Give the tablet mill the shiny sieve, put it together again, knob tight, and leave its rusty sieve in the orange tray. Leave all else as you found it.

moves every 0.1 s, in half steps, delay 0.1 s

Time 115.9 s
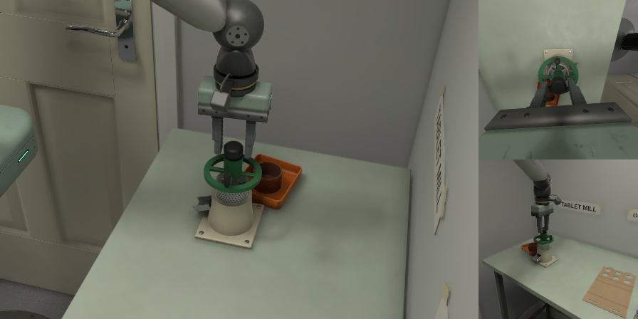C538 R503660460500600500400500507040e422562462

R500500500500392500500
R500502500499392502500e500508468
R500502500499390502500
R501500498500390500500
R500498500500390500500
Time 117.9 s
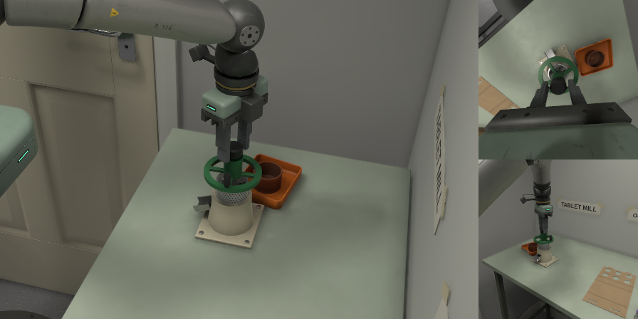C538 R503660460500600500557500582040e423577427

hold
hold
R500500500500500500500
hold
R500500500500500500460
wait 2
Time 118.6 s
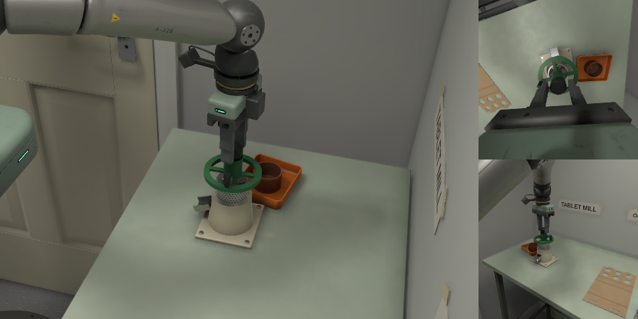C538 R504660460500600500541500591032e423579425

hold
R500500500500508500500
R500500500500546500500
R500500500500588500500e496480523
R500500500500606500500
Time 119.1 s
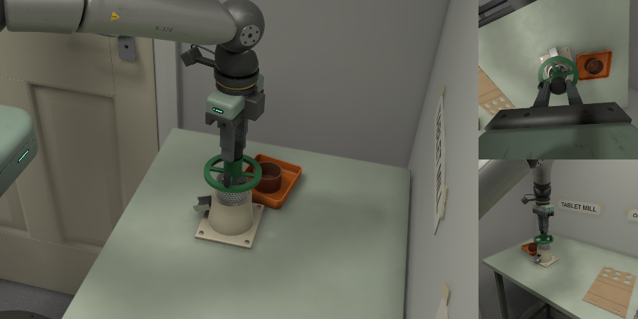C538 R504660460500600500554500584031e423578426

R500500500500608500500
R500500500500608500500
R500500500500610500500
R500500500500610500500e498482531
R500500500500608500500
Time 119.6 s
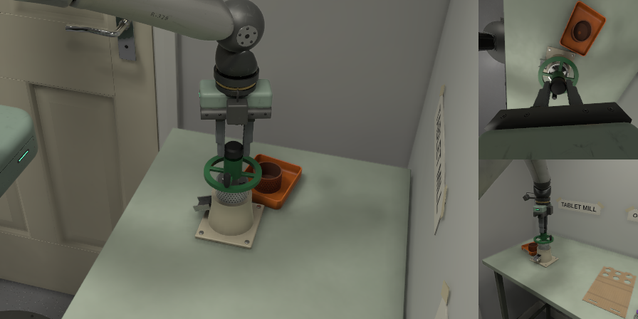C538 R503660460500600500600500498031e422571436

R500500500500608500500
R500500500500608500500
R500500500500608500500
R500500500500608500500
R500500500500610500500e501490526
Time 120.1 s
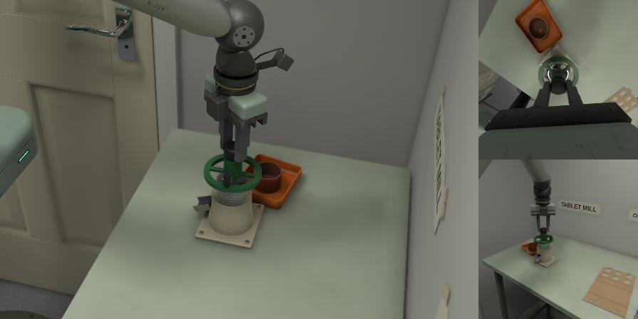C538 R503660460500600500549500413031e421566445

R500500500500610500500
R500500500500608500500
R500500500500608500500
R500500500500610500500
R500500500500610500500
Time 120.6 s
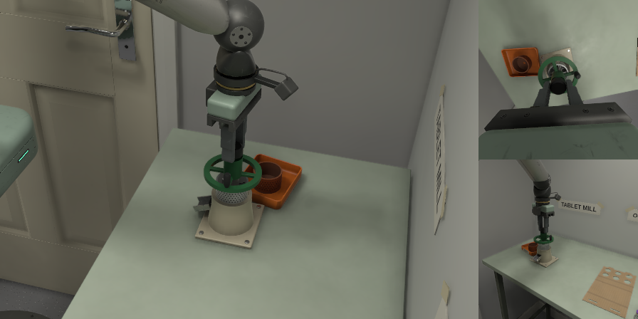C538 R503660460500600500450500413031e421563453

R500500500500608500500
R500500500500608500500e502498520
R500500500500608500500
R500500500500608500500
R500500500500598500500
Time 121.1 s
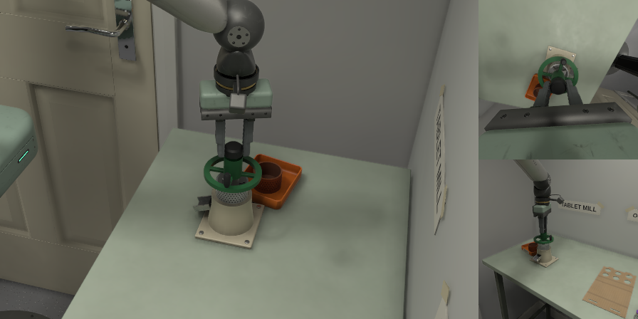C538 R503660460500600500400500499031e422562460

R500500500500586500500
R500500500500572500500
R500500500500562500500
R500500500500550500500
R500500500500538500500
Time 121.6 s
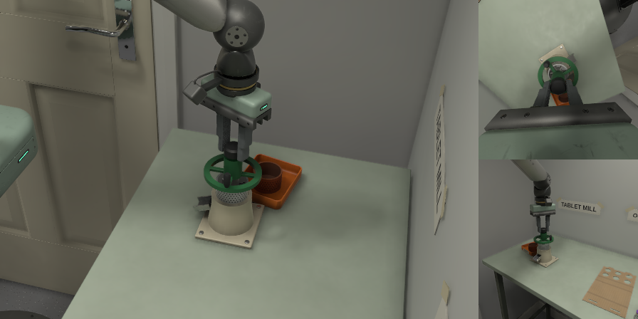C538 R504660460500600500427500568031e422562466

R500500500500520500500
R500500500500508500500
hold
hold
R500500500500502500529
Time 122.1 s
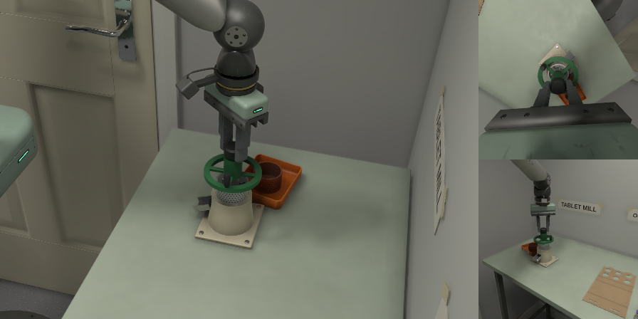C538 R504660460500600500440500580031e422562467

hold
hold
hold
R500490500
R500470500
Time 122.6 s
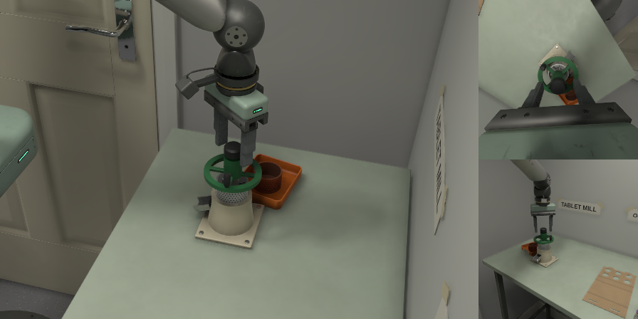C538 R504660460500600500440500580060e422562467

R500448500
R500436500
R500438500
R500450500
R500468500
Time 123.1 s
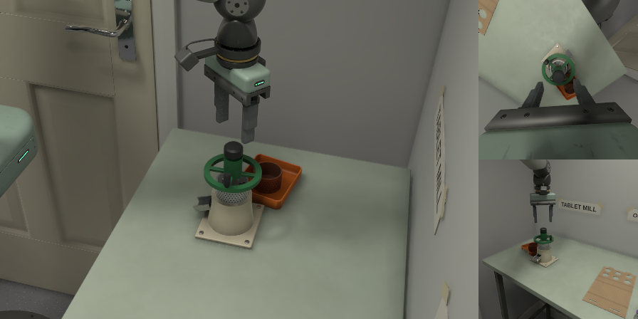C538 R504647460500600500440500580060e418559468

hold
R500498500
hold
hold
hold
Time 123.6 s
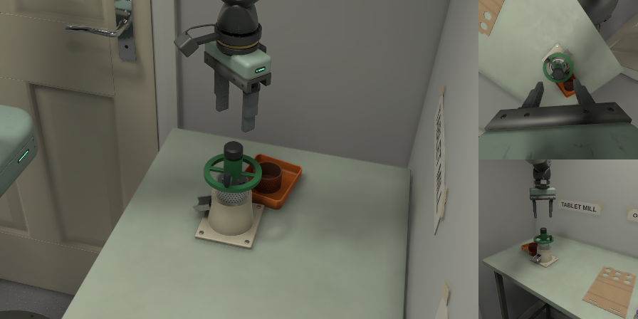C538 R504642460500600500440500580060e417558468

hold
hold
hold
hold
hold
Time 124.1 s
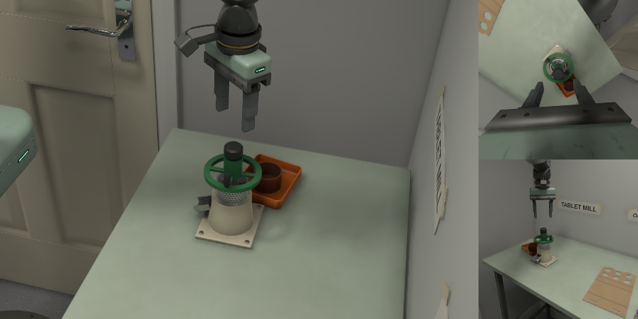C538 R504642460500600500440500580060e417558468

done
